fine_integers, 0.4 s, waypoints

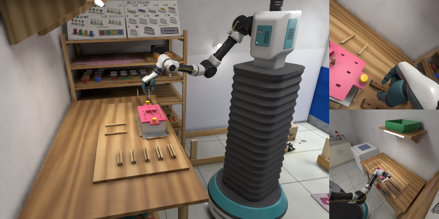R 548 -442 160, 2 0 -100, 88 -48 2, 9, tips 15 30 125, 15 64 125, 6 43 74, -10 40 66, -21 39 59. Base. Camera 1268 723 630, -54 -74 -39, -81 59 -2
54842,-44168,16032,26891,15998,266,865,1524,2982,12455,1516,6361,12524,642,4334,7406,-996,4026,6576,-2107,3942,5911,0,0,0

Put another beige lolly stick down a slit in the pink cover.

45443,-58545,14858,26381,17036,61,892,1523,2999,12452,1518,6357,12566,632,4337,7386,-1002,4017,6576,-2075,3946,5912,-17,-3,-2
